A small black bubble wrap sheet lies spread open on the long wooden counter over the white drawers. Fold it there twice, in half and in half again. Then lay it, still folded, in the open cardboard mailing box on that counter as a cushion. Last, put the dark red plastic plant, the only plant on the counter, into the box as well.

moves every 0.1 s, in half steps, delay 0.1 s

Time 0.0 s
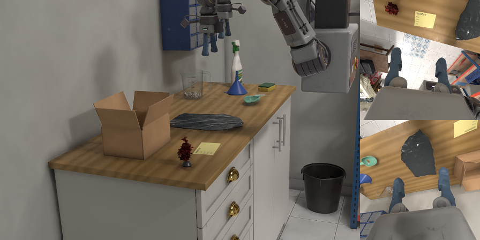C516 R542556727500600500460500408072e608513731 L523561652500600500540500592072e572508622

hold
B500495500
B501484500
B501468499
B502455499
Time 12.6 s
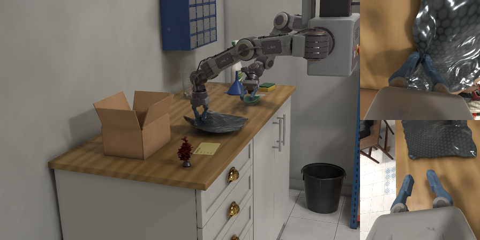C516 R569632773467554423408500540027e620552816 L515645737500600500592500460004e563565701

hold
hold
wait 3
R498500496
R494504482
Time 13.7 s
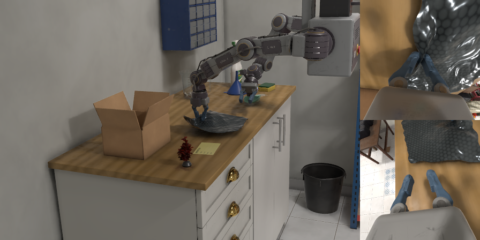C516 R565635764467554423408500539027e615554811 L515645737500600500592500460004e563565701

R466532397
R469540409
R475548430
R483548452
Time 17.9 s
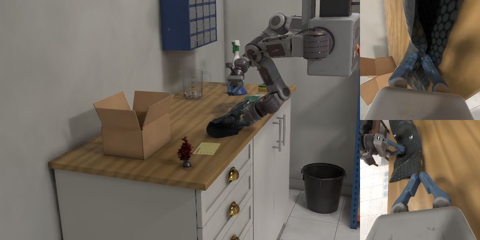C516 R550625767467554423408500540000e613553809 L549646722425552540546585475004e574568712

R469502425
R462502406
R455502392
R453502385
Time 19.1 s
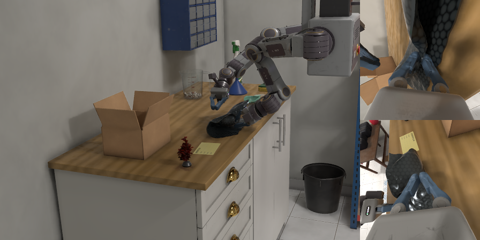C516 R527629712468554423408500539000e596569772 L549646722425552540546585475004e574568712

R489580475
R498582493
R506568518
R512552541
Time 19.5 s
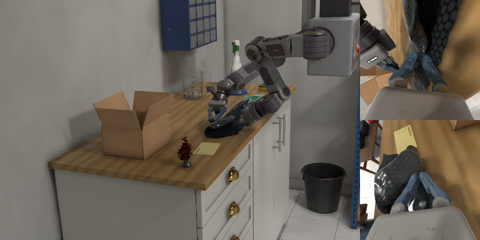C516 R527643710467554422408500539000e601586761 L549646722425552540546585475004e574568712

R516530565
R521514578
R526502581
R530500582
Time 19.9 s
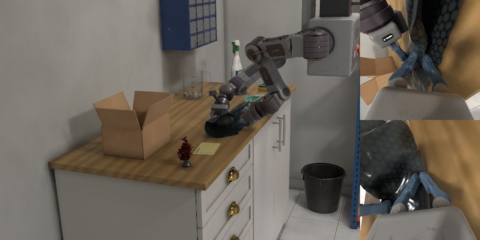C516 R530646721466554423408500540000e600583773 L549646722425552541546585475004e573568712

R533500579
R536500579
R538500576
R541500576
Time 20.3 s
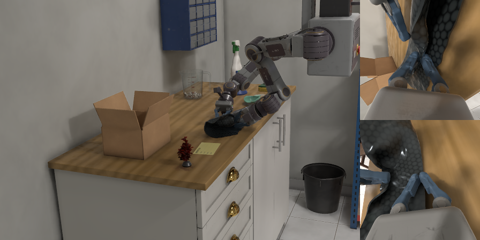C516 R537646737466554423408500540000e601577786 L549646722425552541546585475004e574568712

R542500574
R544500576
R545500574
R544496573
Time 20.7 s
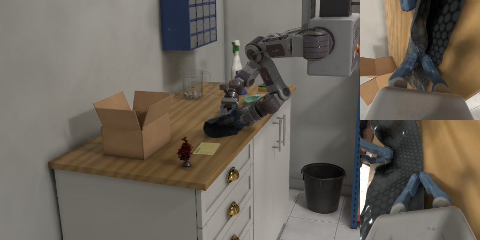C516 R543646748466554423408500540000e605573797 L549646722425552541546585475004e574568712

R545476568
R542454559
R537444544
R527446527
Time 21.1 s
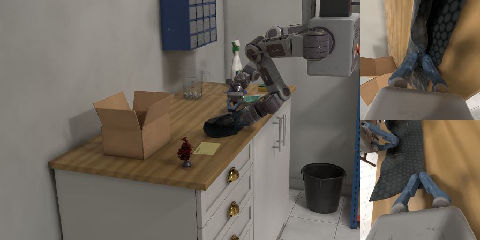C516 R551640759466554423408500540000e610564805 L549646722425552541546585475004e574568712

R515464513
hold
hold
hold
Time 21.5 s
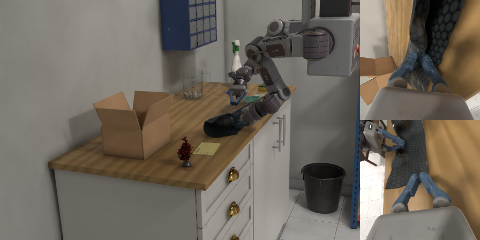C516 R553635761467554423408500540000e611559807 L549646722425552541546585475004e574568712

hold
R500500500
hold
L500500500498500499500
L500500497495500493500
L501500496493500486500e478450489
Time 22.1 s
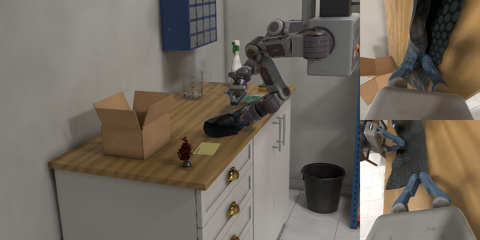C516 R553635761467554423408500540000e611559807 L549647722426554540548584474004e573567712

L504500495488502477500e472418477
R500498500500500500527 L505498497483504467500e473394470
R501496498500496500500 L507496498480512465500e478386464
R503492497500492500500 L508496499478520464500e483394457
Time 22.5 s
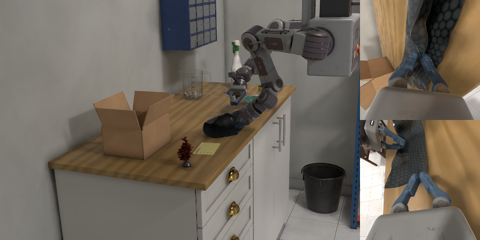C516 R553635761467554423408500539001e611559807 L549647721435567535558574467004e569552707

R504488495500488500500 L508496499482530469500e494416466
R505484494500484500500 L507496498486536476500
R505480494500480500500 L504496498494542485500
R506478492500478500500 L501496496496544492500
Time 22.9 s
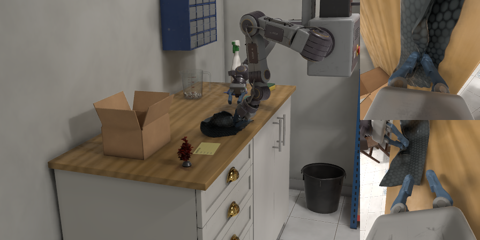C516 R554632760474554420405500531027e611558807 L550646720453579539560561449004e568540702

R506480492500478500500 L499498494500546497500
R506480492500480500500 L499498494500546500500
R505484494500484500500 L499498494500546500500
R505486494500486500500 L498498493500546500500
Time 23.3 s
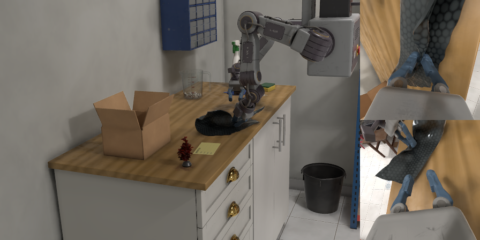C516 R555629758484554418402500519027e610557805 L550646719466580550545560434004e564541699

R504492495498490499500 L498500493501546498500
R502498494497490500500 L499500492503546500500
R504504485496486499500 L502500491503546500500
R508508475493480499500 L502500491502546501500
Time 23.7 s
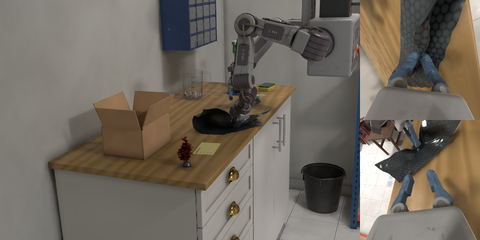C516 R556628757490553416401500512027e609558805 L550646718481580558525561425004e561543694

R509512464490472499500 L499500492500544500500
R510516459487468500500 L499500492500540500500
R511514465489470501500 L501506493500532500500
R509512474490478499500 L501510496500524500500
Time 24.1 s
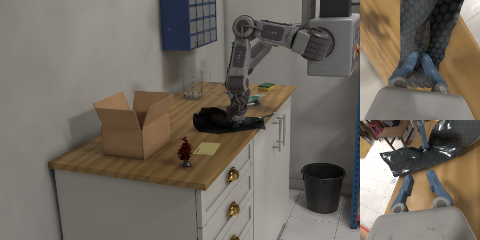C516 R557630751505548412400500494027e606567800 L550646717496579561506561421004e559545691

R506506487494488501500 L501510498500514500500
hold
hold
hold
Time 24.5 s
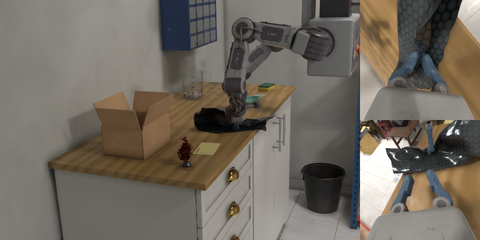C516 R558631749510545411401500489027e606571799 L550647716499579561501561421004e558547691

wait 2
R501504480500502500500
R505508457500504500500
R507514425500506500500
R511520405500508500500
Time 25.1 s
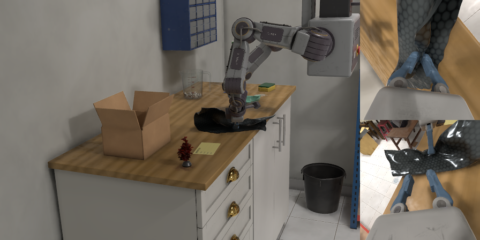C516 R559633741508545411400500491027e605569797 L550647716499579561501561421004e558547691

R512528395500510500500
R512534401500510500500
R509546427
R506556455
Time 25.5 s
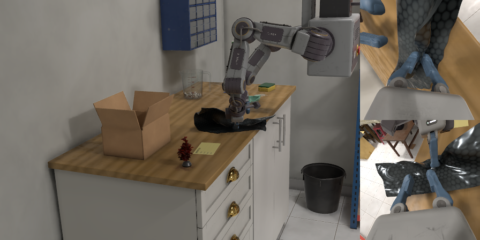C516 R560638726504545411400500496027e601571790 L550647716499580561501561420004e558547691

R501558480
R502552491500502500500 L500500500500500500522
R500534497
hold
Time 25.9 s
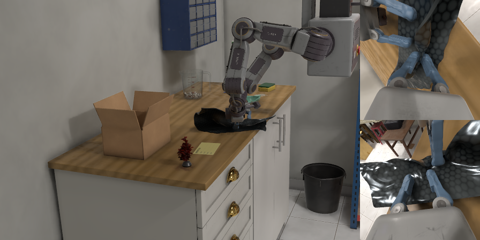C516 R560647723503545411400500497027e602579786 L550647716499580561501561420009e558547691

hold
hold
hold
R503506500
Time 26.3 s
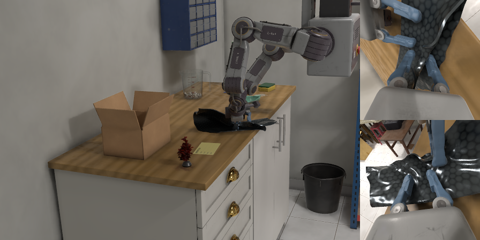C516 R560647723503545411400500497027e602580786 L550646717499579561501561421024e558546691

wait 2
L502506491
L502500491
L501496490
L502492488
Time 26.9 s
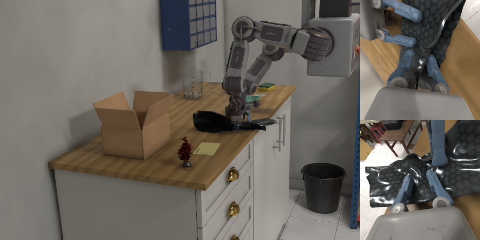C516 R560647723503545411400500497027e602579786 L550646716499579561501561421026e558546691

L503486474
L502478457498498499514
L495466444494492498500
L488454443487482497500
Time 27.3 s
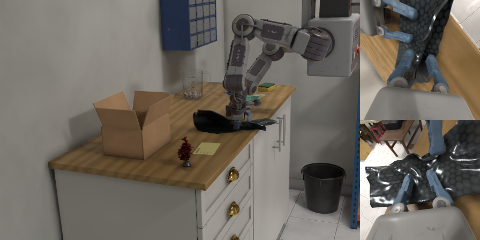C516 R560647723503545411400500497027e602579786 L550642710499580560503560420029e558542688

L482448459483472496500
L478448479480466493500
L476450491476462491500
L474450497475460492500e560434537
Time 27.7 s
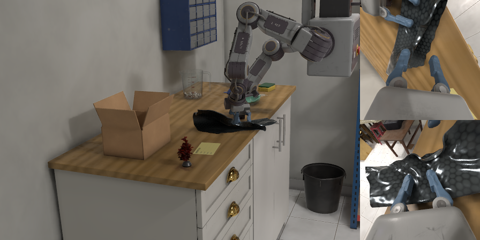C516 R560647723503545411400500497027e602579786 L546633704491587549520550416040e564530691

L474450497475460492500e559432520
L474452497475462492516e553434502
L476456498476462491500e546442489
L475462505478460492500e537452484
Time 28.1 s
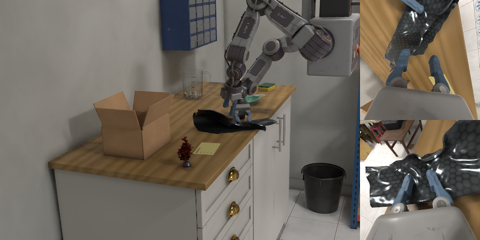C516 R560647723503545411400500497027e602579786 L541624704485594531545534418049e574519692

L477472515484458492500e525470489
L478484526489456491500e514486502
L479494532492456491500e506500508
L479500537493456489500e495506503
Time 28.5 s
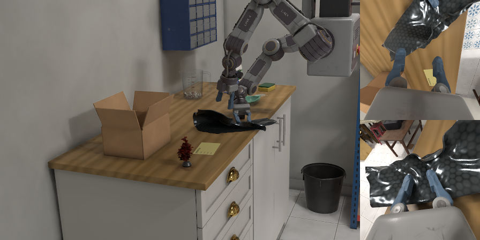C516 R560647723503545411400500497027e602579786 L537621708484597520567525431056e577515691

L481502539493456489500e492510504
L480502540495456491500
L481502539495456491500
L479502537495456491500
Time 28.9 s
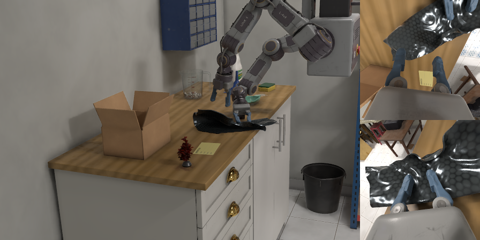C516 R560647723503545411400500497027e602579786 L533621715486598512585518451056e576518693

L481504539495456491500
L481504539495456491500
L481502539495456491500
L481502539495456491500
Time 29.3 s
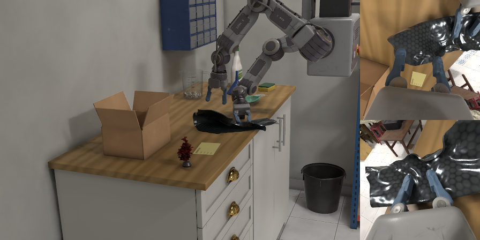C516 R560647723503545411400500497027e602579786 L529621722489599506596512475056e573522695

L481502539495456491500
L482502537495458491500
L486502530496466492500
L489502522497474495500
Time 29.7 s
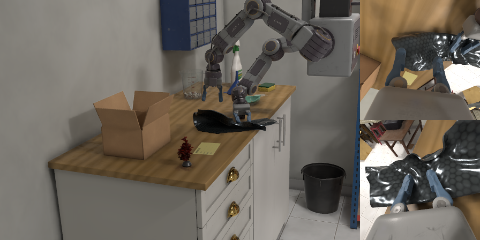C516 R560647723503545411400500497027e602579786 L527622728494600501600506497056e571528698

L494502513
L498500506500494500500
hold
hold
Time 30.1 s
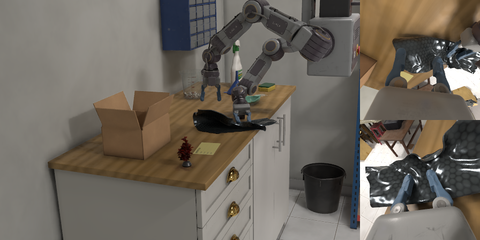C516 R560647723503545411400500497027e602579786 L526622729495600500600505503056e570529698

L504520498500496500500
L505542497500490500500
L509568492500484497500
L512584489500482497500
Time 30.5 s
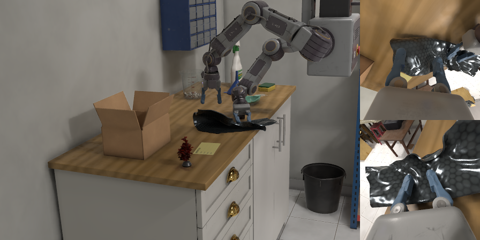C516 R560647723503545411400500497027e602579786 L527630729496600500599504509056e568533699

L511590483501486498500
L511586481500492500500
L507572480
L504556483500498500500
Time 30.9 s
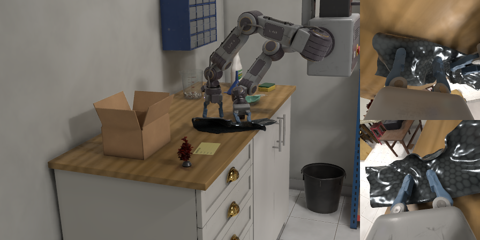C516 R560647723503545411400500497027e602579786 L528643726496600499599504514056e565542700

L503534490
L502516494
hold
hold
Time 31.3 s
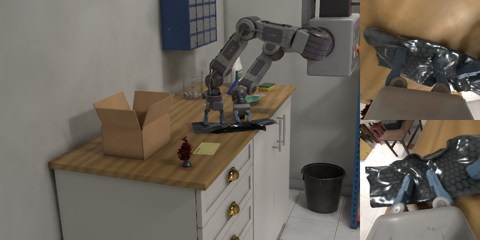C516 R560647723503545411400500497027e602579786 L528647724496600500599504515056e564545700

hold
L482500500
L462500499500500497500
L443500499
L438502500501500496500
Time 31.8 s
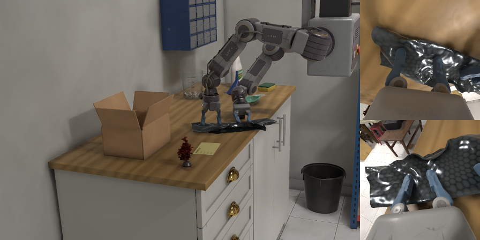C516 R560647723503545411400500497027e602579786 L523647724497600499599503515056e562549699

L436502502
L438502500501500496500
L452510499
L470518498501500498490
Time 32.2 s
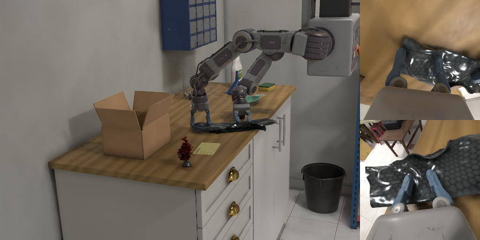C516 R560647723503545411400500497027e602579786 L512647724500600500599500515056e559560696

L490518499
L502510501502500501481
L507506501
L510508501500500503490
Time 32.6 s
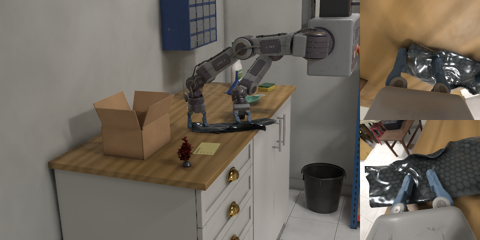C516 R560647723502545411400500497027e602579786 L511649725501600501599499515039e559562695

L510508501497500503490
L510508501497500503490
L513508500499500502490
L517508501502500501490
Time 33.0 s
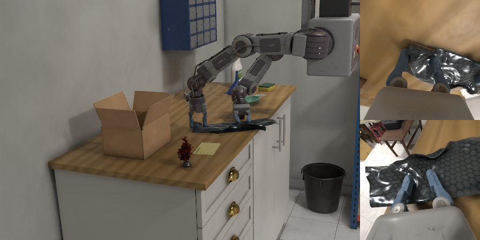C516 R560647723503545411400500497027e602579786 L512649725501600500599499515037e560561696

L514508502500500503490
L513508500499500502490
L514510502499500502490
L514508502500500500490
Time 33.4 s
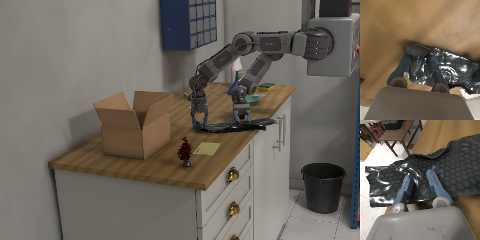C516 R560647723503545411400500497027e602579786 L514649725500600500599500515019e560559697

L510508501500500500490
L507508501499500502491
L506508499499500502493
L501506498500498503495
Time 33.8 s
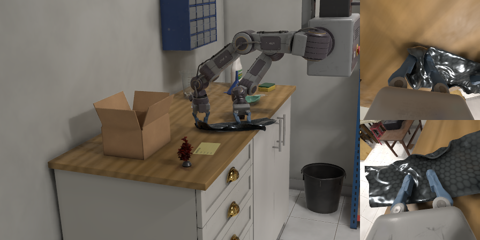C516 R560647723502545411400500497027e602579786 L515649725501600500599499514007e560558697

hold
hold
hold
L501506498
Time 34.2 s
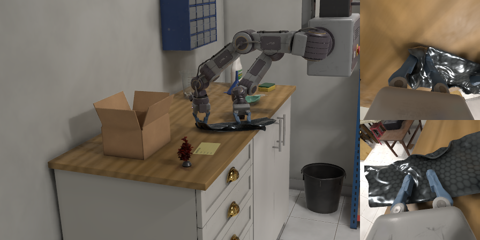C516 R560647723502545411400500497027e602579786 L515649725500600500599500515006e560558697

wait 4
R502506501501504498500 L503490503500508503500
R497506503501508498500 L505474509499516504500
R492506506503514500500 L507448516499528510500
R487506510503518500500 L509428523500536513500
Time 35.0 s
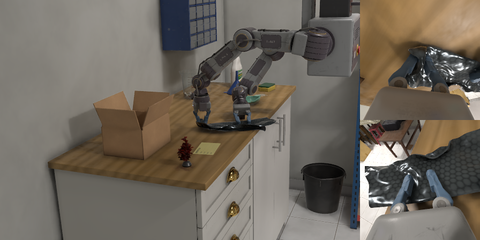C516 R560647723499545411400500501027e602579787 L516645727498600500600502507005e561553698

R481506513503522500500 L515418528500540516500
R479506516501526498500e502492510 L524418530500542518500
R475506518501530498500 L533426533503540521500e548414517
R471506520500534500500 L543434530505538525500e548416508
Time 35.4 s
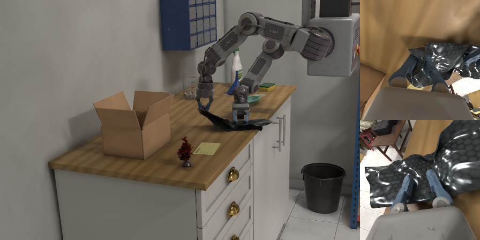C516 R556647725487545412401500515027e603577789 L520631732486599503598514483005e568538702

R469506521502536501500 L548446527508536528500e544422497
R468506523503536500500 L553456521508534530500e539432491
R468506523503534500500 L554472516511532530500e530444483
R470506524501534498500 L555484509511532530500e516456477
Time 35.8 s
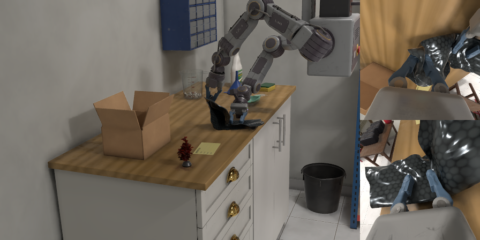C516 R550647729469545416406500535027e603576792 L528623736471595513588532464005e575525701

R471506523501530498500 L557496501514528533500e505470475
R476506519501526498500 L561506496516526534500e495484478
R483506514503520500500 L564520488519518537500e485504487
R488506511503516500500 L568534481522512536500e475530502
